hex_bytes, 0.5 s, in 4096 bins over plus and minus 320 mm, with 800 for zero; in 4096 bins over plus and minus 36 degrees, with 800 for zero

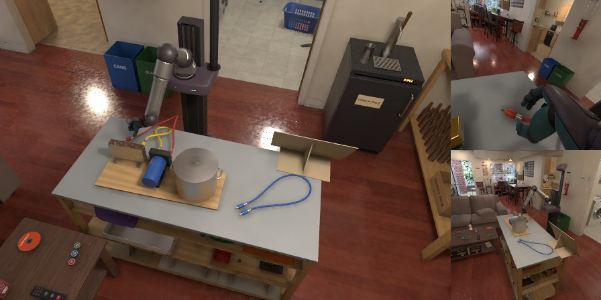R -490 1252 1232, -37 92 -10, -46 -8 89, 34, tips 15 22 124, 24 71 125, 6 72 125, -10 40 66, -21 39 60. Base. Camera 1325, 3 75 66, 100 -4 0

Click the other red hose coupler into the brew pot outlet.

8198148167F97EE824A4F800800800800800800800800800800800800800800800800800800
